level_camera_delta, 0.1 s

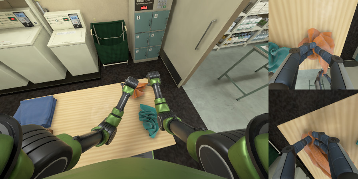R 152 793 568, -1 100 4, -3 4 -100, 0, tips 0 -12 145, 12 4 146, -12 4 147. L -26 742 472, -1 100 8, -12 -8 99, 0, tips 0 10 145, 12 0 146, -12 -5 147. Base. Head 0 57. Camera 1671, 0 84 54, 100 0 0

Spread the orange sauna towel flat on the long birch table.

R499464493502500501500t500521490i500483491m500483491 L493477502501497501500t500478488i500518490m500519490 B500500500
